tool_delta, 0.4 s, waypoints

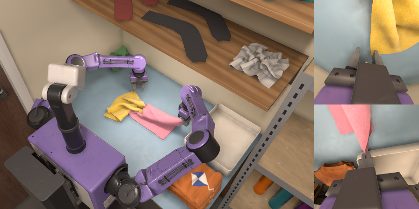R 188 1073 793, 2 100 -1, 65 0 76, 2. L -63 1148 1088, -2 100 1, -98 -2 -21, 40. Base. Camera 1189, 3 76 65, 100 -4 0

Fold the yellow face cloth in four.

R500500500500500500499 L503515447502503491505 B500500500
